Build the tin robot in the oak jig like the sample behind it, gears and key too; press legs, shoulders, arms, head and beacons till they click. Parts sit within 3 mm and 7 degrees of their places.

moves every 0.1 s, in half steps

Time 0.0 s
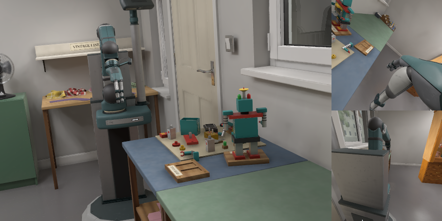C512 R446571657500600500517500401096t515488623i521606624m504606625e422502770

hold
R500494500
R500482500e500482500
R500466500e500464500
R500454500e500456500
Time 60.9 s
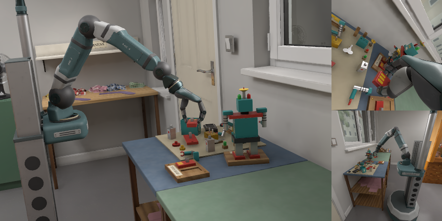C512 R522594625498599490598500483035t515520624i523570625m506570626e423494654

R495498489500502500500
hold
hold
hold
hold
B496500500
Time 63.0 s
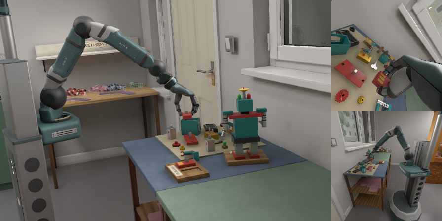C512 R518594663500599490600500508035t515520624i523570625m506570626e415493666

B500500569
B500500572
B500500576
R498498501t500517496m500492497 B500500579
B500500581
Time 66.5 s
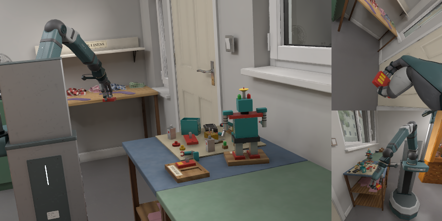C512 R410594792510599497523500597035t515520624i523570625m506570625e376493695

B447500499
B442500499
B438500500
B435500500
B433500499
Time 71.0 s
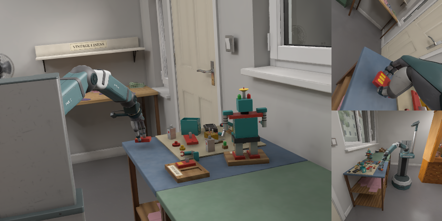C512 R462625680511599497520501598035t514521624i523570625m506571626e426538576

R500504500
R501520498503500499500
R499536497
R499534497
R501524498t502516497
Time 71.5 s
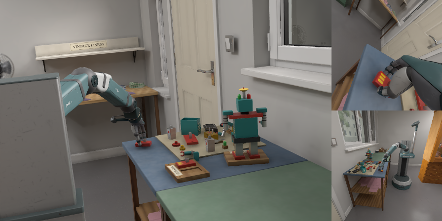C512 R462631679511599498520500598035t514521624i523570625m506571626e426540576

R501512498
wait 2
R500502500t501508499i500496499m500496499
Rt501500500i500499500m500499500
Rt500498500i500502500m500502500
Rt500496500i500504500m500504500
Rt500494500i500508500m500509500
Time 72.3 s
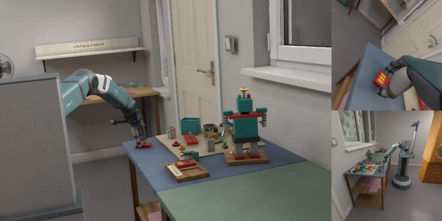C512 R462632679511599498520500598040t515518624i523573625m506573626e427541577

Rt500494500i500507500
Rt500498500m500504500
hold
R500486500
R500462500
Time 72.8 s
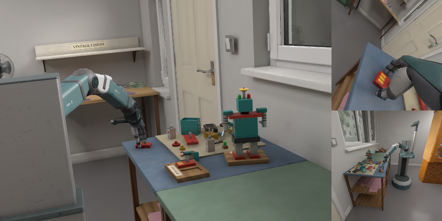C512 R462631679511599498520500598050t515514624i523579625m506580626e427540576

R500448500
R498450499
R500466500
R500484500
hold
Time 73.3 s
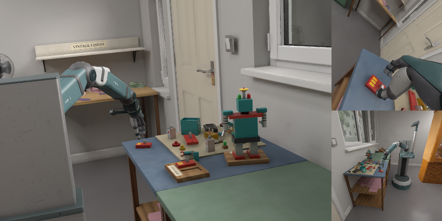C512 R462621679511599498520499598050t515514624i523579625m506580626e426535574

R500500500
hold
R506500483500504500500t500489500i500511500m500511499
R518500452501508503500t500481500i500519500m500519499
R528496425501512503500
R534496408502516504500m500509500
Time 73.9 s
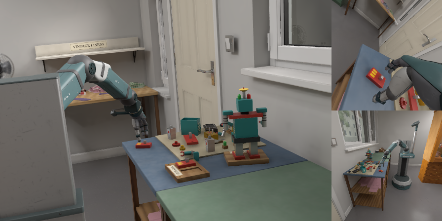C512 R466621670510599498526499597082t515498625i524596626m506596625e427527570

R537498400502518504500
R541498396501520506500
R541498396500520504500
R540498398501520503500
R540498398502520504500
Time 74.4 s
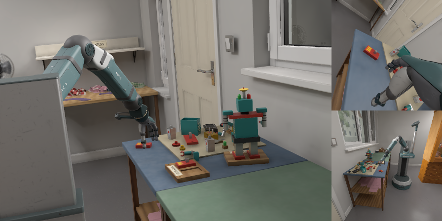C512 R475620642506600500543498590088t515495624i524598625m506598625e430511557

R541498396501522506500
R541498396501522506500
R541498396501522503500
R541500396502524504500
R541500396502526504500
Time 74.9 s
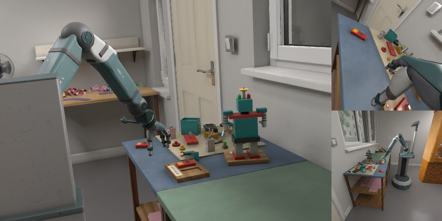C512 R486620615502600501562498579088t515495624i524598625m506598625e433502544

R540498395502526504500
R538498394502526504500
R536498393502526504500
R535498392502528504500
R533498391502530504500
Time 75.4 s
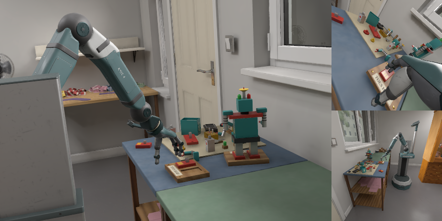C512 R495619587499600504580498560088t515495624i524598625m506598625e435496531

R530496391503530502500
R527498389503532502500
R525498388505532503500
R523498387505534503500
R521498388505534503500
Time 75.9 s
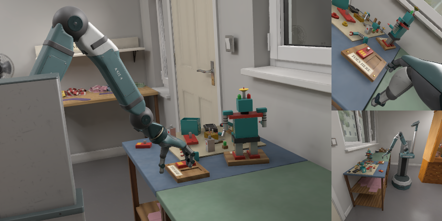C512 R501619558499599510594498534088t515495624i524598625m506598625e435492519

R519496387505534503500
R517498386505536503500
R515498386506536501500
R513498388504536500500
R512496390504536500500
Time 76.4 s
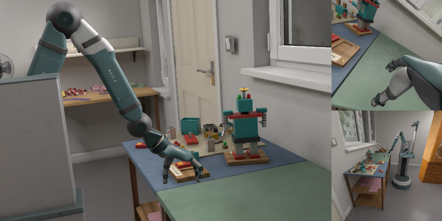C512 R505618529501599516600499500088t515495624i524598625m506598625e435489508

R513496393504536500500
R512498406504530500500
R508500427503524499500
R505500454502514501500
R503500476500506500500
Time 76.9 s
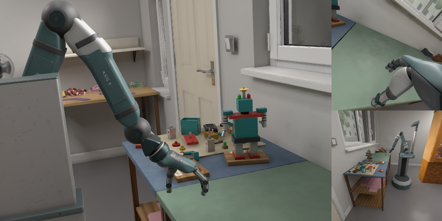C512 R507617509505598520597500476088t515495624i524598625m506598625e434489501

hold
hold
hold
hold
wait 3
B502500500
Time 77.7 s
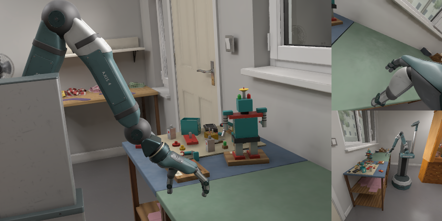C512 R507617508505598520597500475088t515495624i524598625m506598625e434489500

B509500500
B520500499
R501500503 B531500499
B541500498
B549500498
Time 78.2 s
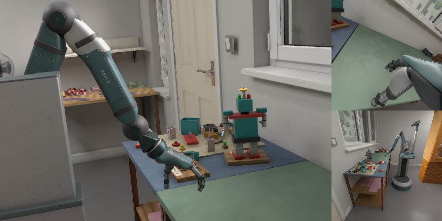C512 R505617519505598520597500475088t515495624i524598625m506598625e432489513

B556500498
B561500498
B564500498
B566500498
B567500498
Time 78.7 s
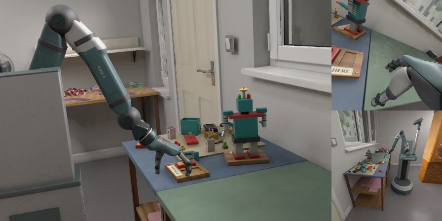C512 R497617551506598520597500474088t515495624i524598625m506598625e424489545

B565500498
B561500498
B556500498
B550500498
B542500498
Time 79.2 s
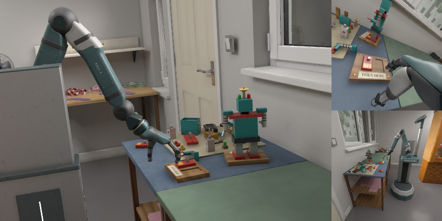C512 R489617582506598519596500474088t515495624i524598625m506598625e416489576

B533500498
B523500499
B512500500
B506500501
B509500502
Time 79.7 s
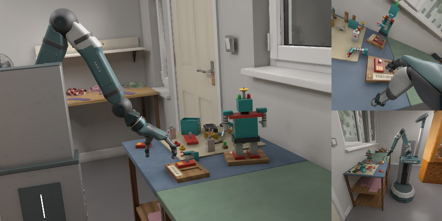C512 R487617592506598519596500473088t515495624i524598625m506598625e414489587

B520500503
B532500504
B542500505
B550500506
B556500507
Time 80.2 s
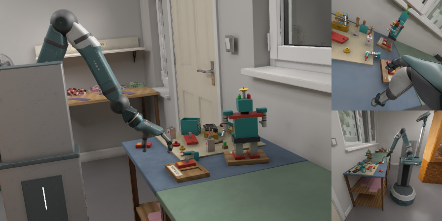C512 R483617612505598520597500475088t515495624i524598625m506598625e410489605

B561500508
B565500509
B567501509
B566501509
B563500507
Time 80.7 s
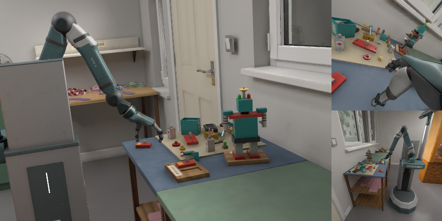C512 R473617650505598520598500478088t515495624i524598625m506598625e400489640

B559500506
B553500507
B545500506
B536500505
B526500504
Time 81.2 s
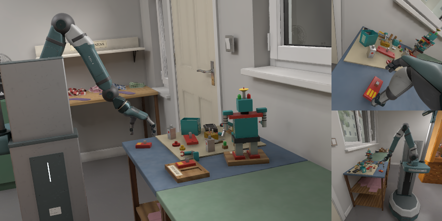C512 R465617678505598520598500480088t515495624i524598625m506598625e392489667

B516500502
hold
hold
hold
hold
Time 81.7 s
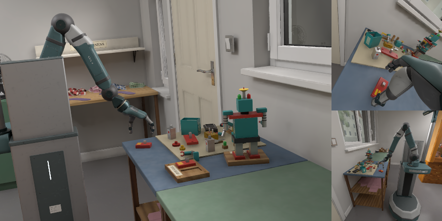C512 R464617682504598520598500480088t515495624i524598625m506598625e391489671

hold
hold
R506498485496498502500
R511496471492498501500
R507496476494498501500
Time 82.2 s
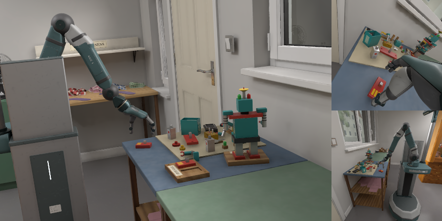C512 R465617679503598517598500481088t515495624i524598625m506598625e391489670

R504498491
hold
hold
R498524499
R500550500502502501500
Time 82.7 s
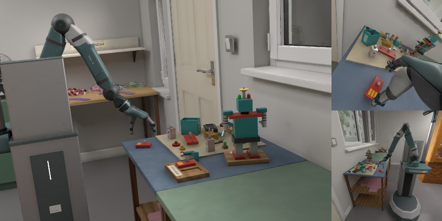C512 R465619677503599516598500481088t515495624i524598625m506598625e393490670

R502556501
R500552500
R497540500
R500530500
R500516500
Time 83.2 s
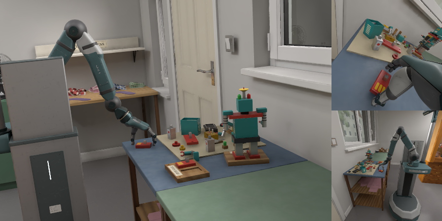C512 R465631678503599517598501481088t515495624i524598625m506598625e405497670

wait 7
R499500502
hold
hold
hold
Rt500505500i500495500m500495500
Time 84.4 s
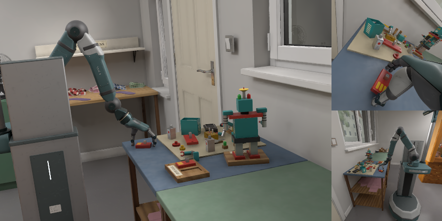C512 R465632678503599517598500481088t515495624i524598625m506598625e405497670

hold
Rt500505500i500495500m500495500
Rt500504500i500495500m500495500
Rt500505500i500495500m500495500
Ri500495500m500495500
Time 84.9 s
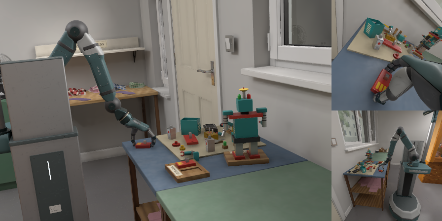C512 R465632678503599517598500481071t515503624i523589625m506590625e405497670

Rt500504500i500495500m500495500
Rt500499500i501500500m500495500
Rt500506500i500498500m500498500
Rt501513500i500496500m500497499
Rt501519500i499492500m500494499
Rt501517500
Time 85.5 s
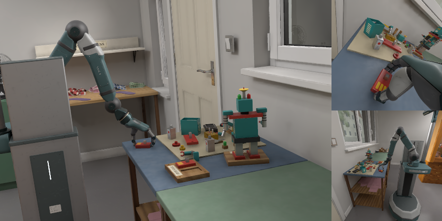C512 R465632678503599517598500481067t515506625i524588625m506588625e405497670

R502488501t500517499i499490500m500491499
R501468506
R501456523500494500500
R505456552498484499500
R508462576497478498500
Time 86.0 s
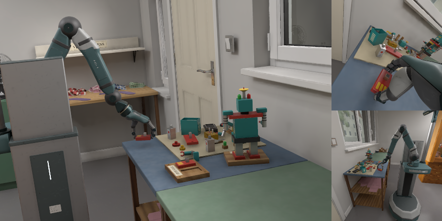C512 R466623685502599516599500488067t515505624i524587625m506587625e398493672

R510466587498474499500
R509468592498474499500
R508468593498474499500
R508468593498476499500
R507468595498476499500
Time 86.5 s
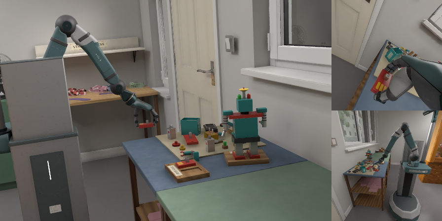C512 R468614709500599514599499512067t515505624i524587625m506587625e393490679

R506468592500478497500
R505470587500480497500
R504476574498482499500
R504482557498486499500
R502488536501492498500
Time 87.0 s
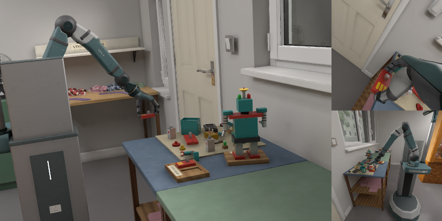C512 R470608728499599512596497528067t515505624i524587625m506587625e391490685

R500494517
hold
R499500502
hold
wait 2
B496500500
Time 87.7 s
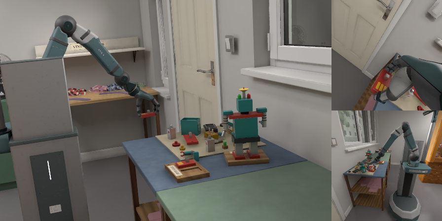C512 R470607729500599512596497529067t515505624i524587625m506587625e391490686

B490500500
B482500500
B474500499
B467500499
Rt502517499i500491500 B461500499
